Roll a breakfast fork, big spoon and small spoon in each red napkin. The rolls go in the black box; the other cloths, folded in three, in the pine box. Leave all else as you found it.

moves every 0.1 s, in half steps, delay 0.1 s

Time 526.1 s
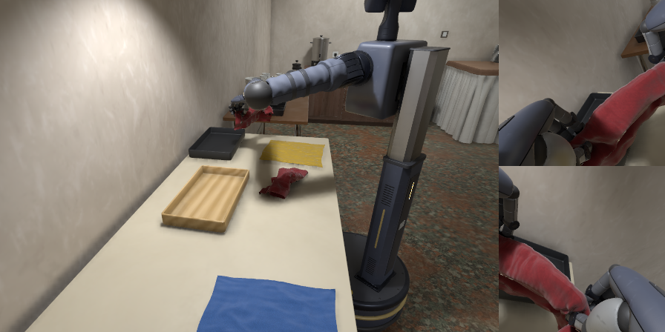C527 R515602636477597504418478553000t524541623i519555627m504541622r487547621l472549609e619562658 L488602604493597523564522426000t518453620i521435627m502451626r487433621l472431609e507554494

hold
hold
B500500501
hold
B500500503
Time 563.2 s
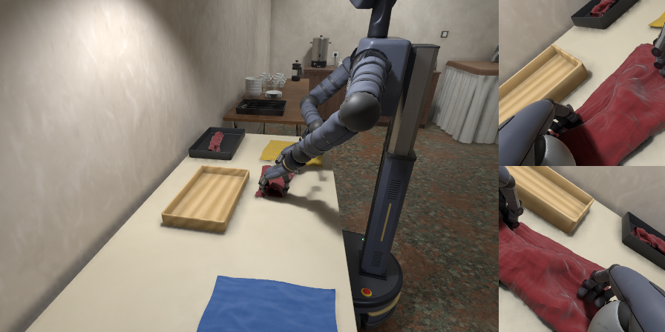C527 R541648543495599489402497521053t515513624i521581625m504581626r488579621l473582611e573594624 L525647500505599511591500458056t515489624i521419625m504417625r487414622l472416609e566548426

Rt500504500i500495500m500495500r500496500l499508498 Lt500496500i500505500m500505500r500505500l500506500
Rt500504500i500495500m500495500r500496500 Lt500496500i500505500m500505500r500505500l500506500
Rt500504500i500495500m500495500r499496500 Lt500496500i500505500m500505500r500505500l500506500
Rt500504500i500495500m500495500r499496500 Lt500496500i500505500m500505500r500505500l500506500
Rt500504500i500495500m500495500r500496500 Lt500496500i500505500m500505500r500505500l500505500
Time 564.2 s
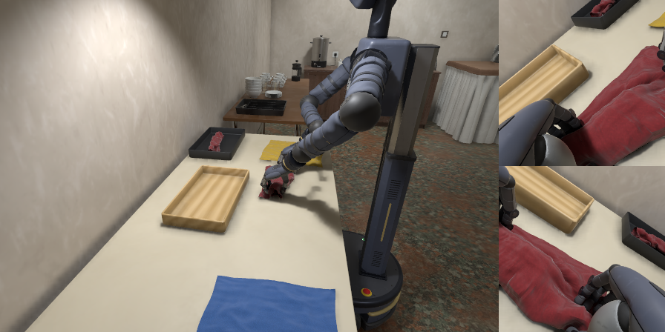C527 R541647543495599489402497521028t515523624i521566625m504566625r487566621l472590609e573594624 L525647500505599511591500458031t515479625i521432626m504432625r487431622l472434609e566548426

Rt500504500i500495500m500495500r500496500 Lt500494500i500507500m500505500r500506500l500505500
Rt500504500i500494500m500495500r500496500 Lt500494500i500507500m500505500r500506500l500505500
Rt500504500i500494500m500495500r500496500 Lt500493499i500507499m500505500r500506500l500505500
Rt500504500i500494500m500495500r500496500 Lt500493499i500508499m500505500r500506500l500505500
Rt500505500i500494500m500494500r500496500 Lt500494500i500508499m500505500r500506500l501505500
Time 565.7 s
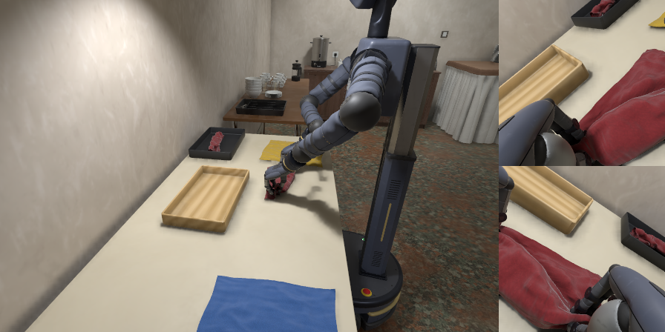C527 R541647543495599489402497521004t516530625i521548625m504549624r488547621l472590609e573594623 L525647500505599511591500458000t514464625i522449626m504449626r487453621l472451609e566548426

R504506500t500513497m500499500
R507506500t500514497i499494498 Lt502482494i499510496
R509506499t500515496i499493497m500498499 Lm501505498
Rt501517495i499492497m500497499 Lt502481494
R506506499t501517495i499489496 Lt502481493i499511496
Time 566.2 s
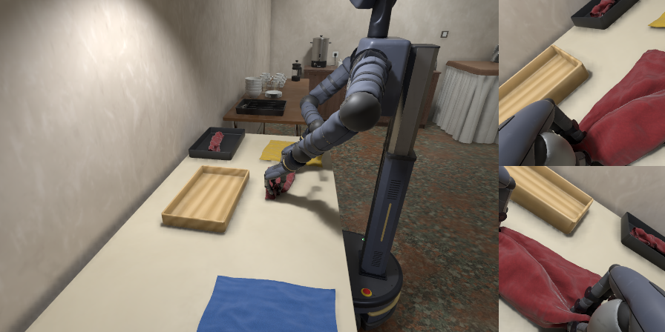C527 R542647542495599489402497521003t516532625i521550626m504549625r488547621l472590609e573594623 L525647500505599511591500458000t514464625i521449626m503449626r487453621l472451609e566548426

R506506499t501517495 Lt502480493
R506506499t500518494i498487495m500497499l501499500 Lm500505497
R507506500t500520493m500496498 Lt502479493i499512496
R509506499t500521493i497486494 Lt503479492m501506497
Rt500522492l500499500 Lt503478492i499512495
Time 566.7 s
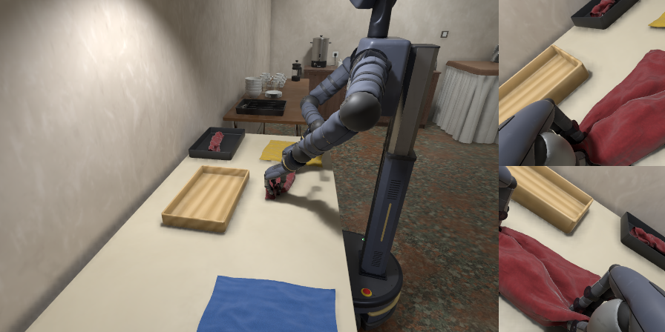C527 R543647542495599489402497521001t517533625i524550626m504548625r488547621l473589609e574594623 L525647500505599511591500458000t514464625i521449626m503449626r487453621l472451609e567548426

R506508499t500523492m501496498l500498501
Rt501524491i495488495m501495498 Lt502477492i498513495
Rt501525490
Rt501526490m500494497l500501500 Lt502476491
Rt501528489i494488495 Lt502475490i497514494m500508496
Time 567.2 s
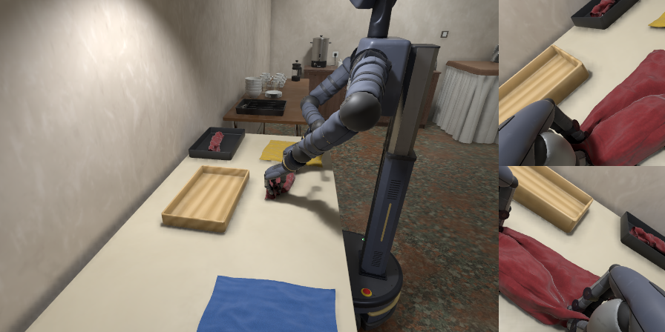C527 R543647542495599489402497521000t517533625i526546624m504548625r488547621l472588610e574595623 L525646500505599511591500458000t515464626i523449626m505449626r487453621l472451609e567548426

Rm501493497 Lt502474490
Ri496487494
Ri501485493 Lt502473489
Rt504522492i502487495m500493496
Rt503517494i501490496m500494497l500502499 Lt502472489m501508496
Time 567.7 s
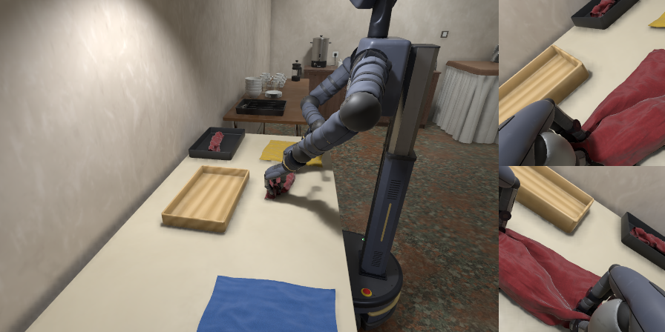C527 R544647542495599489402497521000t514534625i518548625m505550626r488547621l472588610e574595623 L525646500505599511591500458000t515463626i526450626m504449626r487453621l472451609e567548426

Rt502511497i500493498m500496498 Li493514494
Rt501509498i500494498 Lt503471488
Li495516493m500509496
Rt501510497 Li501518493
Rt501512496 Lt504471487
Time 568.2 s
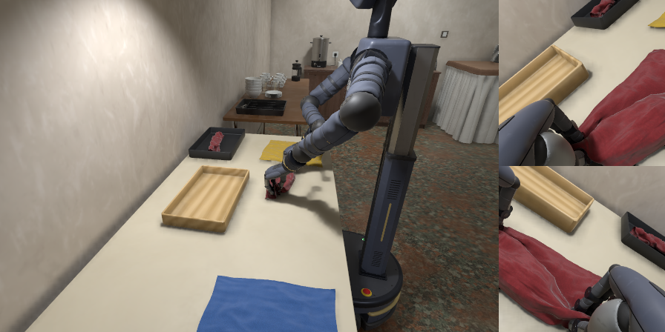C527 R544647542495599489402497521000t515533625i521548625m504549626r488547621l472587610e574595623 L525646501505599511591500458000t514463625i520448626m504449626r487453621l472451609e567548426

Rt501513496i499493497m500496498 Lt502470487m501508496
Rt501514496 Li498519492
Rt501515496i499492497m500495498
Rt501516495i499491497
Rt502517494i498490496m501495497
Rt502518494m501494497
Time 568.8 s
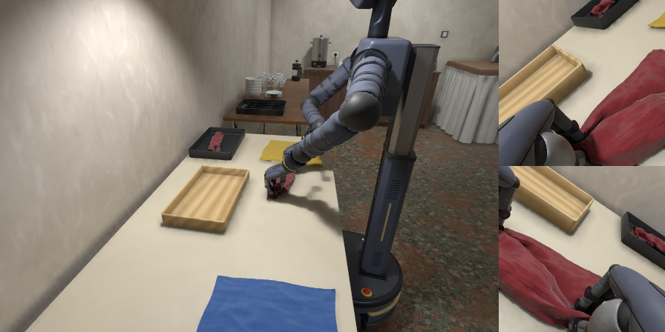C527 R544647542495599489402497521000t515534625i522548625m504549626r488547621l472587610e574595623 L525646500505599511591500458000t515462625i521449626m504451626r487453621l472451609e567548426

Rt502519493i498489495
Rt502521493m500493497
Rt502522492i499488495l500502499
Rt502523491
Rt503524491i499486494m501492496
Rt504525490
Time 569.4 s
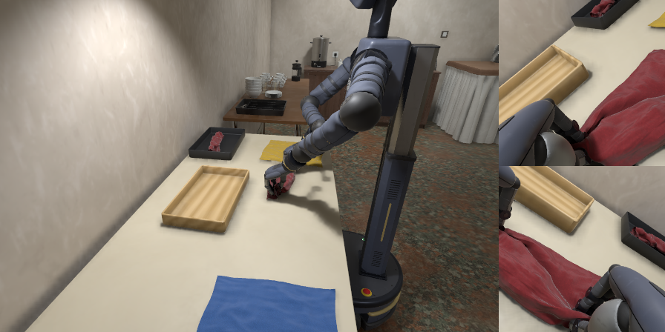C527 R544647542495599489402497521000t514534625i518548625m503549626r488547621l472587610e574595623 L525646500505599511591500458000t515463625i521449626m504451626r487453621l472451609e567548426

Rt504526490i500486494
Rt503527489
Rt503528489m501492496
Ri496487494
R501506502
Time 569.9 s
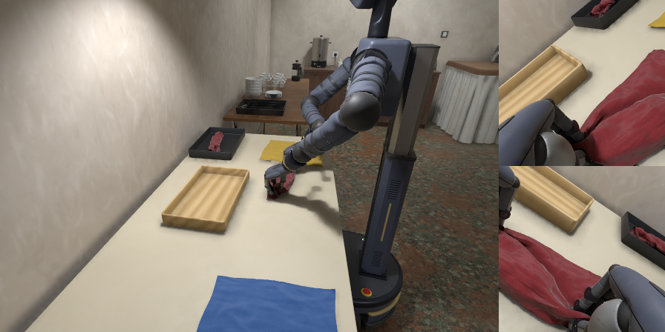C527 R544647542495599489402497521000t515534625i522547625m503549626r488547621l472586610e574595623 L525646500505599511591500458000t515462625i521449626m504451626r487453621l472451609e566548426

R501502502 L500496500
R500498500 L500492500
R502494499t502524490i495489495 L500490500
R502492499t502523491i495490495 L500490500
R501490502t502519493i495491496m501495497e493494500 L500490500
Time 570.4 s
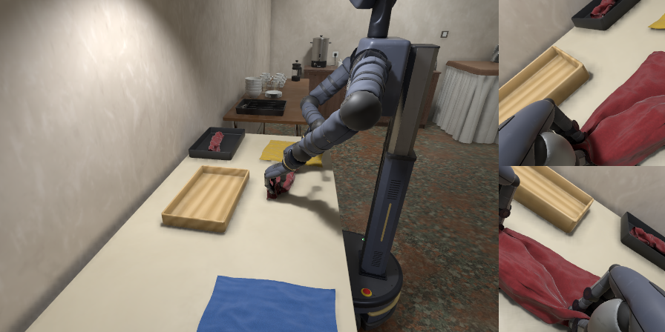C527 R544646542495599489402497521000t515535625i525547624m503547625r488547621l472586610e574594623 L525645500505599511591500458000t515462625i521449626m504451626r487453621l472451609e567548425

R501488502t502513496i496494497m501496498l500504499e491492501 L500490500
R500488500t502513496 L500490500
R500490500i499493497m501496498 L500490500
R500490500 L500490500
R500488500 L500488500
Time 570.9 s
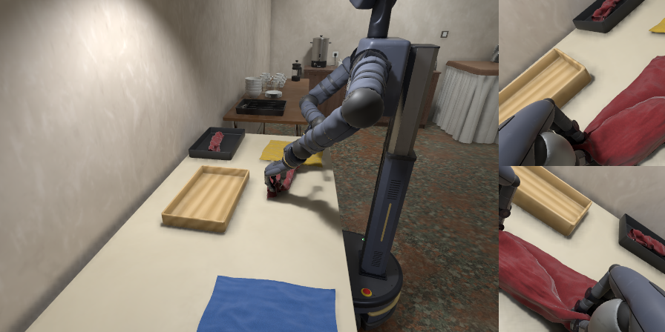C527 R544643542495599489402497521000t513535625i520548625m503548626r488547621l472590609e572593623 L525643500505599511591500458000t515462625i521449626m504451626r487453621l472451609e567546425

R500488500 L500488500
R501490502 L501490502
R501490502 L501490502
R500488500 L500490500
R500488500 L500490500
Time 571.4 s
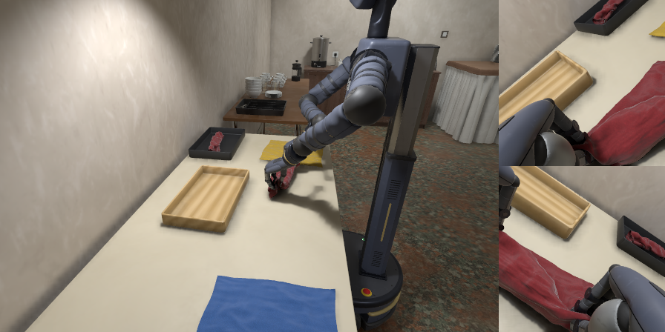C527 R544640542495599489402497521000t513535625i521547625m503548626r488547621l472590609e572593623 L525640500505599511591500458000t515462625i521449626m504451626r487453621l472451609e568544424

R500490500 L500490500
hold
hold
hold
hold
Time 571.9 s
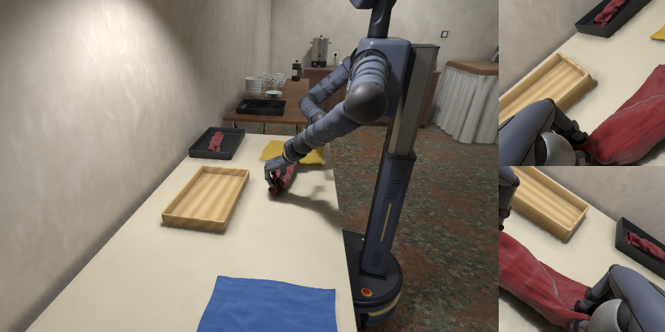C527 R544638542495599489402497521000t513535625i521547625m503548626r488547621l472590609e572592623 L525638500505599511591500458000t515462625i521449626m504451626r487453621l472451609e569543424

hold
R501498502
R501492502 L501494502
R500486500 L501490502
R500484500 L500486500
R500484500 L499486498
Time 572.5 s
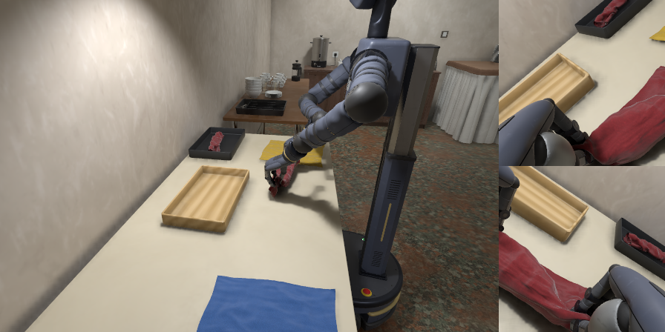C527 R544637542495599489402497521000t513535625i521547625m503548626r488547621l472590609e571592623 L525637501505599511591500458000t515462625i521449626m504451626r487453621l472451609e569542424

R500484500 L500488500
R500484500 L501488502
R500484500 L500488500
R500484500e493490500 L500486500
R501484502e493490500 L500486500
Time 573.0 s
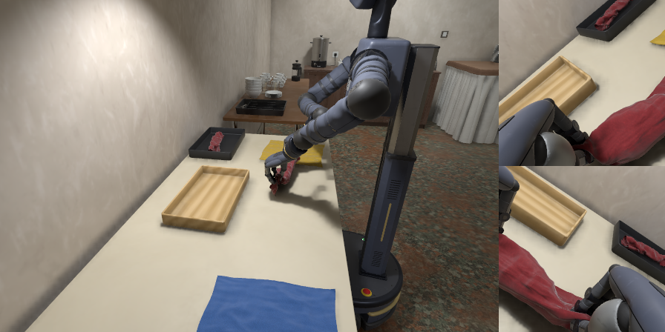C527 R544633542495599489402497521000t513535625i521547625m503548626r488547621l472590609e570591623 L525634500505599511591500458000t515462625i521449626m504451626r487453621l472451609e570540424

R501486502e493494500 L500488500
R500486500 L500488500
R500484500 L500486500
R500482500 L500486500
R500484500 L500490500
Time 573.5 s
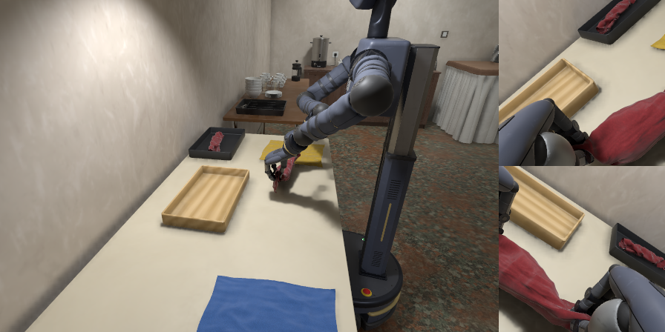C527 R544629542495599489402497521000t513535625i521547625m503548626r488547621l472590609e569589623 L525631500505599511591500458000t515462625i521449626m504451626r487453621l472451609e571538423

L500494500
hold
hold
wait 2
R499494503 L499494503
R497488507501500502500 L497488507501500502500
